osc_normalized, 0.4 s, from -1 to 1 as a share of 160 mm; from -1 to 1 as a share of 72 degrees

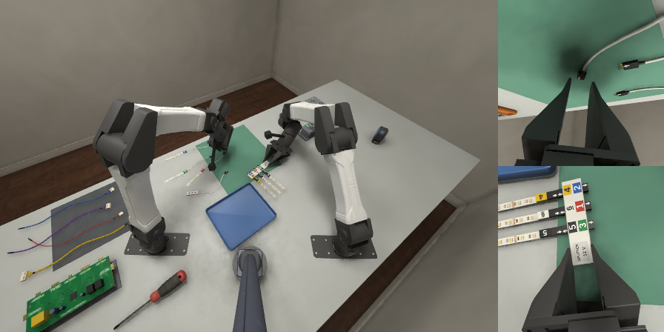R 386 -68 16, -44 46 -77, 72 70 0, 25. L 439 122 26, 47 -14 -87, 29 96 0, 25. Camera -87 1 634, 59 1 -81, 2 -100 0

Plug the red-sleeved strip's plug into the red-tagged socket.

[0.000, 0.000, 0.000, 0.000, 0.000, 0.000, 0.60, 0.015, -0.004, -0.077, -0.002, -0.004, 0.002, 0.35]
